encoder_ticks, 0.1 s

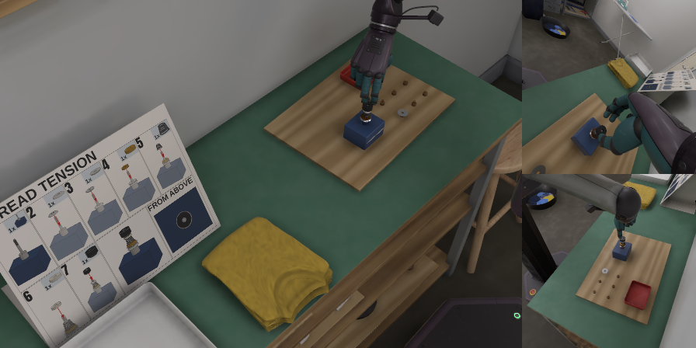R joints 40 71 53 79 161 -64 77, 540 13 152, -2 -2 -100, -32 95 -1, 30, tips 15 24 124, 24 69 125, 6 69 125, -10 40 66, -21 39 60. Torso joints 802. Base. Camera -57 991 1186, 45 -46 -76, -72 -69 0
2502,2854,2654,2943,3878,1315,2919,30,15,24,124,24,69,125,6,69,125,-10,40,66,-21,39,60,802,0,0,2048

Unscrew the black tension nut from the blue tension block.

2596,2860,2707,3069,3803,1562,3215,31,15,24,124,24,69,126,6,69,125,-10,40,66,-21,39,60,802,0,0,2048
